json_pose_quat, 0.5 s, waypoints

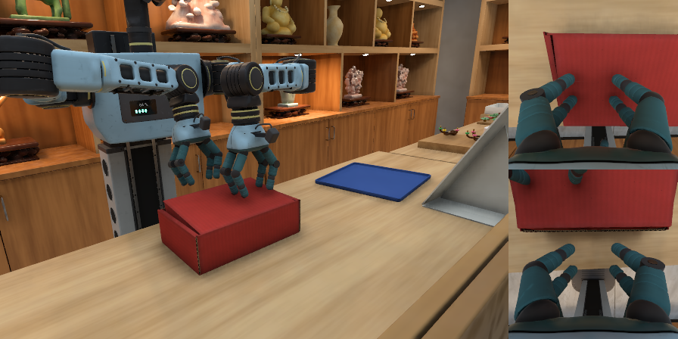R 340 -7 109, 27 0 -96, 0 -100 0, 49, tips 18 -33 131, 19 33 132, -19 33 131, -19 -33 131. L 469 49 104, 8 0 -100, 0 -100 0, 50, tips 18 33 131, 19 -33 131, -19 -33 131, -19 33 131. Base. Camera 1019 -364 342, -76 58 -28, 61 79 -4
{"right": {"position": [0.340, -0.007, 0.109], "rotation": [0.001, -0.991, 0.001, -0.134], "gripper": 0.049, "thumb": [0.018, -0.033, 0.131], "index": [0.019, 0.033, 0.132], "middle": [-0.019, 0.033, 0.131], "ring": [-0.019, -0.033, 0.131]}, "left": {"position": [0.469, 0.049, 0.104], "rotation": [0.001, 0.999, 0.000, 0.041], "gripper": 0.050, "thumb": [0.018, 0.033, 0.131], "index": [0.019, -0.033, 0.131], "middle": [-0.019, -0.033, 0.131], "ring": [-0.019, 0.033, 0.131]}, "base": [0.000, 0.000, 0.000]}

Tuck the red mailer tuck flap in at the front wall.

{"right": {"position": [0.335, -0.006, 0.128], "rotation": [-0.001, -0.997, 0.001, -0.079], "index": [0.019, 0.033, 0.131]}, "left": {"position": [0.470, 0.049, 0.089], "rotation": [0.001, 0.999, 0.000, 0.043], "gripper": 0.051, "index": [0.019, -0.034, 0.131], "ring": [-0.019, 0.033, 0.132]}}
